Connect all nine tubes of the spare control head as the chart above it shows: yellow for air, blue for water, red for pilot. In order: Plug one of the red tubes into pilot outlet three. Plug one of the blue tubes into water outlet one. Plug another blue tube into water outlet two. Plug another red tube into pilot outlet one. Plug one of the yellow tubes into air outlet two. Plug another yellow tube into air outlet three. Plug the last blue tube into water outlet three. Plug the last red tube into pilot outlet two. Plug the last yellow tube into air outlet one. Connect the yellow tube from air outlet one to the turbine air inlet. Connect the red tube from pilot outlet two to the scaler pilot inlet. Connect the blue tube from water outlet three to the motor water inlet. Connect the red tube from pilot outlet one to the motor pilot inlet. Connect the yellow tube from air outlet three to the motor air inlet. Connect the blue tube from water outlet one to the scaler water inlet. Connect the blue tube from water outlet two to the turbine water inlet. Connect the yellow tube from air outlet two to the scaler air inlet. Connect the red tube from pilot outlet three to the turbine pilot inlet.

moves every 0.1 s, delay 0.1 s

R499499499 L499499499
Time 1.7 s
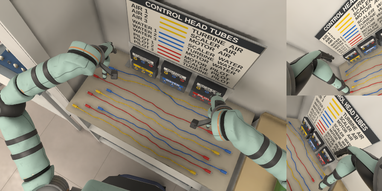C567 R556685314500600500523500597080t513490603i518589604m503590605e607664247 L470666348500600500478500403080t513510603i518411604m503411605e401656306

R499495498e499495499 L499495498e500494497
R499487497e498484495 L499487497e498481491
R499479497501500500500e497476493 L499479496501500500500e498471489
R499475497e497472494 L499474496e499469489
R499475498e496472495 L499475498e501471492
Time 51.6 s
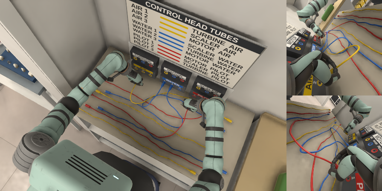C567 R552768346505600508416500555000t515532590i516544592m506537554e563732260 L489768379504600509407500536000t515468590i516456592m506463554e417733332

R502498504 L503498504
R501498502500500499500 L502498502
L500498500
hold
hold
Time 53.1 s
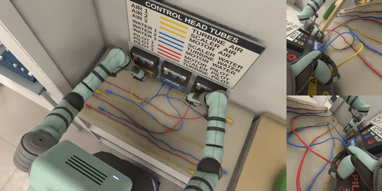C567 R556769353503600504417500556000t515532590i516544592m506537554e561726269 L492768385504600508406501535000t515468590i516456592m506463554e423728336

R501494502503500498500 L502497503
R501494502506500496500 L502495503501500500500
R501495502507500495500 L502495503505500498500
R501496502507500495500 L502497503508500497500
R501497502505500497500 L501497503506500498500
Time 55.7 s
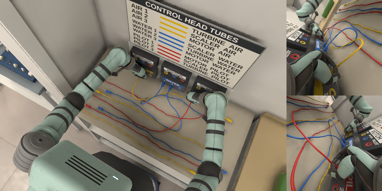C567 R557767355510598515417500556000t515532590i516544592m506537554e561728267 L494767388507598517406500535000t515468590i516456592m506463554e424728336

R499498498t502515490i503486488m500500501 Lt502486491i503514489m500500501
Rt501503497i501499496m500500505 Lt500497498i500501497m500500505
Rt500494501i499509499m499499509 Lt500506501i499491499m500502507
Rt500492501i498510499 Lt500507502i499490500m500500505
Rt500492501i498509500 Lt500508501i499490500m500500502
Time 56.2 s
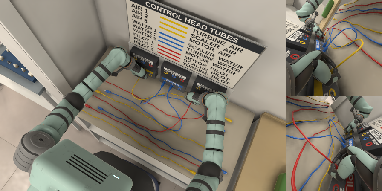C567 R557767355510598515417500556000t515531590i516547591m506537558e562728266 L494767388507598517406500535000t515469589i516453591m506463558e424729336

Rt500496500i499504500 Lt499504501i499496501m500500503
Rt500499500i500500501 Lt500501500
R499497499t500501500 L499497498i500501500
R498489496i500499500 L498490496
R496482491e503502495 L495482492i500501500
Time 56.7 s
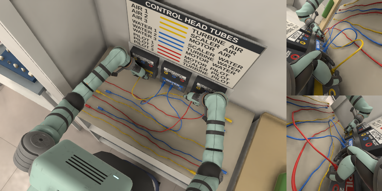C567 R557767355510598515417500556008t515524591i515554592m505537562e562728266 L494767388507598517406500535008t515476591i514445592m506464562e423729336

R496480478e507507484 L485479485
R499481465500501500500e512510472 L474481479500499500500
R505487456500507500500 L466487479500493500500
R512494452500512500500 L462494483500487500500e463516482
R517498455499515500500 L465498489500483500500
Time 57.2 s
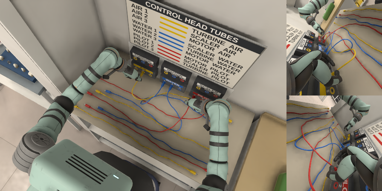C567 R557758341512598515420500560007t515525591i515554591m505537562e567733252 L483758380506598518405500530008t515475591i515446592m506464562e409733332

R519500460499518500500 L471500494500482500500
R520501463500519500500 L474501497500482500500
R520501464500518499500e500507461 L474501497500481501500
R519501463499518499500e497506463 L475501497501481501500
R519501463499519499500e496504463 L477501497501482500500
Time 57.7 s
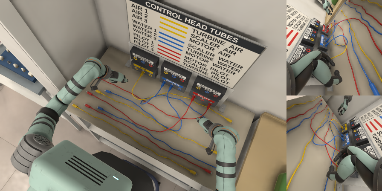C567 R568758318517598511444500583007t515525591i515554591m505537562e571738227 L466759376499598520400500496008t515475591i515446592m506464562e394739322

R519501464500519499500e495503464 L479502497501482501500
R518501466500518499500e493503466 L480503497501482501500
R516502469500518499500 L482503497501482501500
R515503471500519499500 L484503497501482501500
R514504473500519499500 L485504498501482500500
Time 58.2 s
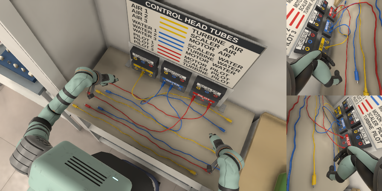C567 R578759299521598504477501597007t515525591i515554591m505537562e567740207 L454761375491598520408499461008t515475591i515446592m506464562e387743313

R512504475500519499500 L485505498501481500500e503510484
R511505477499519499500 L486505497501481501500e505511484
R510506479499518499500 L488504497501482501500e506509486
R509506481500518499500 L489505497501482501500
R508506483500518498500 L489505497501482501500
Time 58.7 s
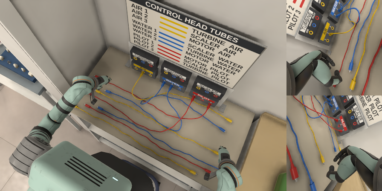C567 R586763285522597496514501599007t515525591i515554591m505537562e560743197 L447764374484597516427499431008t515475591i515446592m506464562e388748304

R507506484500518498500 L490506498501482501500
R506506486500518499500e480511500 L491505498501483500500
R505506490500515499500 L492504498501486500500
R503505492500512499500 L494503498500488501500
R501503495500508499500 L496502499500492501500
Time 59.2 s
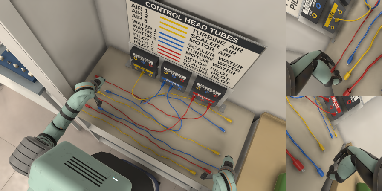C567 R590767277521597490545500589007t515525591i515554591m505537562e550748195 L441767373479597512453500412008t515475591i515446592m506464562e393752298

R501501497499505499500 L498500499501495500500
R500500498 L498500499
R500499499500501500500 L498499500500499501500
hold
L500499499
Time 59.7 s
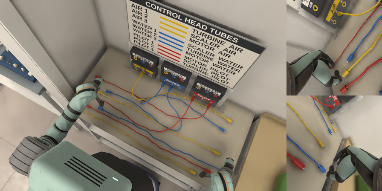C567 R590768275521597487554500584007t515525591i515554591m505537562e547749196 L440768372477597510462500408008t515475591i515446592m506464562e395753296

R499499499 L500499499
hold
hold
hold
R496505500 L501505497500498499500
R494513500 L503513495500496499500
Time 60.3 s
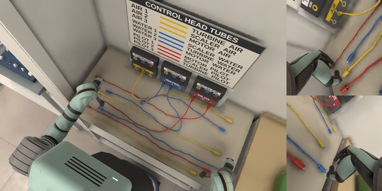C567 R590768275521597487554500584007t515525591i515554591m505537562e547749195 L440768372477597510462500408008t515475591i515446592m506464562e395753296

R493518499500501500500 L503518495500496500500
R494520499 L502520496500497500500
R496516499 L501517497500498500500
R498511500t500502500i500497500 L500511498t500498500i501503500
R499507500t500504500i500495500 L500506500t500496500i501505500
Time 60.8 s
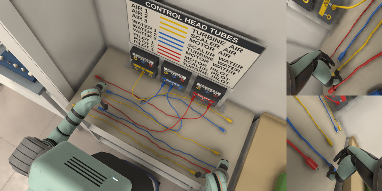C567 R588778275521597487554500584007t515525591i515554591m505537562e543750193 L441778370477597508468500405008t515475591i515446592m506464562e396754292

R499503500i501495500 L500503500i501505500
Ri501495500 Lt500497500i500505500
R500499499t500502500i501495500 Li500505500
Rt500502500i500495500 Lt500497500i501505500
Rt500503500i500495500 Lt500497499i501505499
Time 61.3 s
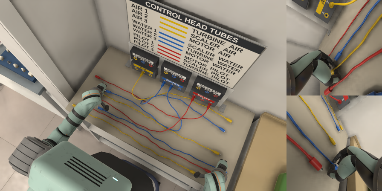C567 R588781275521597487554500584000t515529591i516547592m505536562e542750193 L441781370477597508468500405000t515471591i515454592m506464562e395754292

Rt500501500i500499500 Lt500501499i500501499
Rt501508496i502492495m500500499 Lt500492496i501508495m500500499
Rt502516490i503485489m500500497 Lt502484490i503515489m500500497
Rt503521485i504480483 Lt503478486i505519485
Rm500500497 Lm500500497
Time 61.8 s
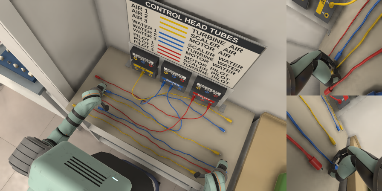C567 R588781275521597487554500584000t515531590i517544592m505537561e542750193 L441781370477597508468500405000t515469590i516456591m506464561e395754292

Ri504481484m501500497 Lm500500497
Li505519485
R499497500m500500497 L500497499i505519484m500500497
R499489500 L500490499t503480486
R499480500500499500500 L500480500500501500500
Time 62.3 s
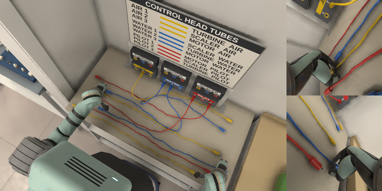C567 R587780275521597487554500584000t514532590i516544592m506537556e542750193 L442780370477597508468500405000t515468590i516456592m506464557e395754292

R498469503500495500500t504520486i505480484m500500498 L503471500500506500500i505520484m500500498
R496460506500491500500 L505465500499511499500e499496515
R494455509499487501500 L507464500498515499500
R491453512499483502500m500501499 L508465501498518499500i505520483m500499499
R488459516500481502500 L510467501498519499500t503480487i505519485
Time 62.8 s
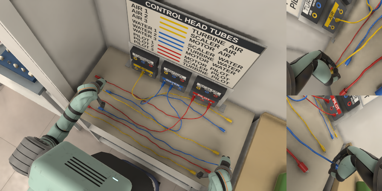C567 R586763278522597489543500590000t514532590i516544592m505537554e550749197 L444765370479597510453499412000t515468590i516457592m506464554e396753298

R485468520500481502500 L511470500498519499500t502483489i504516487
R481478525499482503500 L514475500498518499500t502485492i503514490
R478485529499482503500 L517480499498518499500t502487493i503513491m500500501
R475491533500481502500 L519485498498519499500
R473496535500481502500e507499533 L521489498498519499500t502486492i503514490m500500502
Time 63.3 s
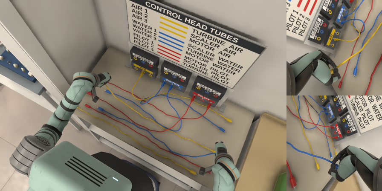C567 R576748291521598496509503600000t514532590i516544592m505538553e564744209 L452751371485598513425498434000t515469591i516456592m506463553e397748309

R471501537500482503500e501501535 L524494498498518499500
R469504538500482503500e498502536 L527498497498518499500t502484491i504515489
R468505539500481502500e495501537 L529502496498518498500
R469505539500481502500e493500538 L530505496498518498500t502483490i504516488
R469505539500481503500e491499538 L530506496498519499500
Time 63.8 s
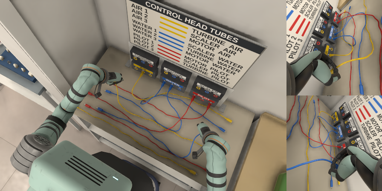C567 R560749312518598501473504596000t514532590i516544592m505538553e565743229 L466749370491599514407497464000t515468591i516456592m506463555e403745317

R468506539501482503500 L531507496498519499500t502483489i504517487m500500499
R468505539501482502500 L531508497499518498500t502482488i504517486
R469506539500481502500 L529510498499518498500
R471509538500481502500e484493537 L527514499498519499500t503481488i505518485e524495506
R475513536501482502500 L524517502498518499500
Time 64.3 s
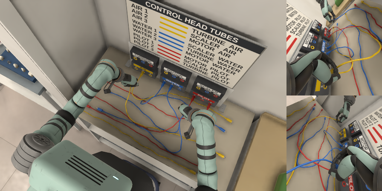C567 R543753334512599505441503581000t514532590i516544592m505538553e560741250 L484754369498599513400498500000t515468591i516456593m506463554e413742322

R480521533501483502500 L522519504499517498500t503480486i505519483m500500499
R487527529501484502500 L519520505499517498500
R494524524501487502500 L515518508499514499500
R499517520501491501500 L513513510500510500500t503479485i505520482
R502509515501495500500e500486516 L510506510501505500500
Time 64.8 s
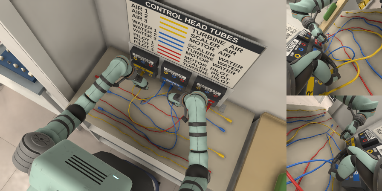C567 R534765352506600508419500558000t514532590i516544592m505538553e551735266 L496766372503600509405500533000t515468591i516456592m506463554e425738327

R504502509e504488510 L506500507
R503499504e502493506 L503497504
R501498502 L501497502500500500500
hold
hold
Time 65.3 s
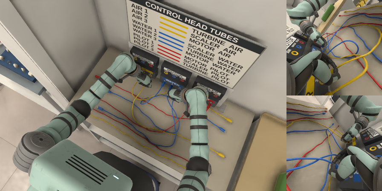C567 R536768358506599509416500555000t514532590i516544592m505538553e552731271 L499768376504600508407500537000t515468591i516456593m506463553e430734329

hold
R501499500500502501500 L502500504498500501500
R502500501499503501500 L504501508497500501500
R502500502499503501500 L504500507498500501500
R502500502499503501500 L503499506
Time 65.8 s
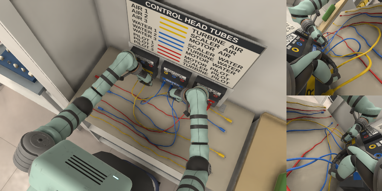C567 R536768358505600508418500557000t514532590i516544592m505538553e552730271 L501769379503600505407500537000t515468591i516456593m506463553e433731331

R502500502499503501500 L502498504
R502499502499503501500 L502497503
R502499503
R503499504 L500496500
R503499504 L500496501
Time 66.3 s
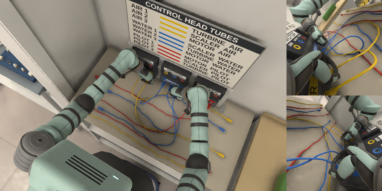C567 R537769360503600506421499561000t514532590i516544592m505538553e551729273 L502768381502600505407500537000t515468591i516456593m506463553e435728333

R502498504 L501495502
R501496503 L501495502503500498500
R501496503501500499500 L501495502507500497500
R501496504505499496500 L501496502508500497500
R501496504509498493500 L501497502507500497500
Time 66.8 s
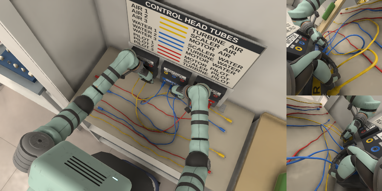C567 R538768362505600507420499560000t514532590i516544592m505538553e551726276 L502767382505599512407500537000t515468591i516456593m506463553e434729333

R501496503507498495500e505502495 L501498502505500498500
hold
R502498502
hold
hold
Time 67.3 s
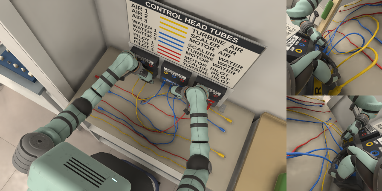C567 R538768363510598515419500559000t515532590i516544592m505538553e552728273 L502767382507598517407500538000t515468591i516456593m506463553e433731331

R502497503 L502498504
R503497505 L503498506
R504498507 L504498507
R505498508 L504498508
R505498508 L504498509
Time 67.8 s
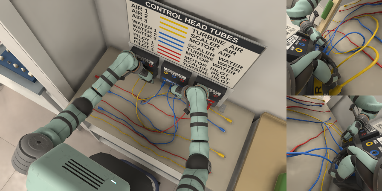C567 R539768364510598515419500558000t515532590i516544592m505538553e552727274 L503767383507598517407500538000t515468591i516456593m506463553e434730332

R505499507 L504500508
R504499506
hold
R503499504 L502498505
R502499502 L501498503
